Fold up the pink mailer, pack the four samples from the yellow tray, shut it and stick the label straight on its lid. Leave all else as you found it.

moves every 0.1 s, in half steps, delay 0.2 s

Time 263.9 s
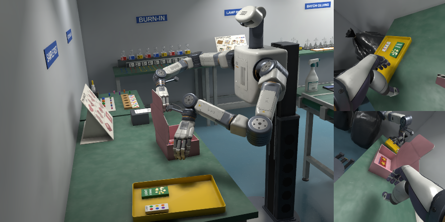C517 R487642718501598482510482402036t515522624i521572625m504572625r488573622l473575609e543586800 L504649577501600501539499592076t515499625i521408625m504408625r488407621l472406607e583619555

L419510414498460502500
L419510414498460502500
L419510416498462502500
L419510414498462502500
L436508432498470500500
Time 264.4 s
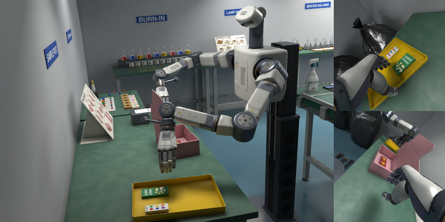C517 R487643718501598482510482402036t515522624i521572625m504572625r488573622l473575609e543586800 L485651556501600501507499600076t515499625i521408625m504408625r488407621l472406607e569617563

L465504462498482500500
hold
L498500502
hold
hold
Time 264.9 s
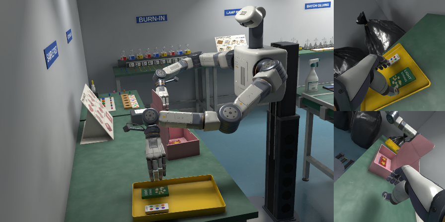C517 R487643718502598482510482402036t515522624i521572625m504572625r488573622l473575609e543586800 L475652545501600501489499599076t515499625i521408625m504408625r488407621l472406607e555610572

L501542496t500498500i500503500m500503500r500502500l500502501e508510500
L506580491t500497500m500501500
L508600491500500500500t500498500m500502500
L503584496t500496500i500503500m500502500
L500562500t500501500i500501500m500501500
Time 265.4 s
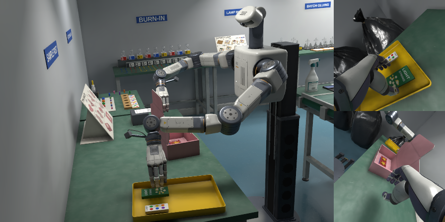C517 R487643718502598482510482402036t515522624i521572625m504572625r488573622l473575609e543586800 L475662544501600500490500599072t515497625i521410625m504409625r488409621l472408608e556612572

L500542502t500501500i500499500
L500520502t500501500
hold
hold
hold
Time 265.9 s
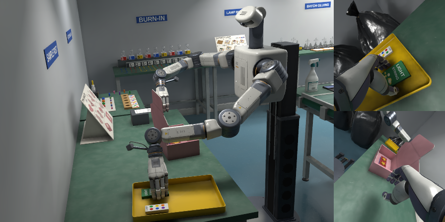C517 R487642719501598482510482402036t515522624i521572625m504572625r488573622l473575609e543586800 L476673544500600500490500599071t515496625i521410625m504410625r488409621l472408608e556617575

Lt500496500i500505500m500505501r500505500l500505501
hold
Li500505500r500505500l500506500
Lt500497500i500505500m500505500r500505500l500505500
R498500500 Lt500497500i500505500m500505500r500505500l500505500
Lt500497500i500505500m499500500r500505500l500506500
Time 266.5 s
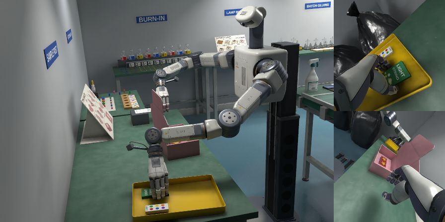C517 R487643718501598482510482402036t515522624i521572625m504572625r488573622l473575609e543586800 L476673543500600500490500599064t515492625i521416625m504412625r488415621l473415609e556617575

Lt500497500i500505500m500498500r500505500l500505500
Lt500496500i500505500r500505500l500505500
Lt500496500i500505500m500499500r500505500l500505500
Lt500501500r500499500l500505500
Lt500497500i500502500m500501500r500501500l500496500
